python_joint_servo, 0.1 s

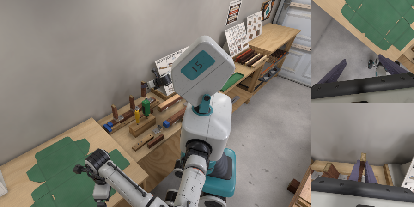R joints 126 69 -124 131 -135 80 -82, 524 -372 201, 73 -35 -59, -48 -88 -8, 18. L joints 4 110 14 105 114 -101 38, 346 455 241, 0 0 -100, 33 -94 0, 128. Torso joints 240. Base. Camera 63 718 1020, 25 -72 -64, -95 -32 -1
right.servo_j([2.193, 1.203, -2.156, 2.288, -2.364, 1.396, -1.434])
right.gripper.move(0.018)
left.servo_j([0.067, 1.916, 0.237, 1.827, 1.986, -1.762, 0.667])
left.gripper.move(0.128)
torso.move(0.240)
base.move(0.000, 0.000, 0.000)

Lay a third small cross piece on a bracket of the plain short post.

right.servo_j([2.229, 1.219, -2.150, 2.367, -2.354, 1.497, -1.481])
right.gripper.move(0.000)
left.servo_j([0.066, 1.917, 0.238, 1.827, 1.987, -1.761, 0.667])
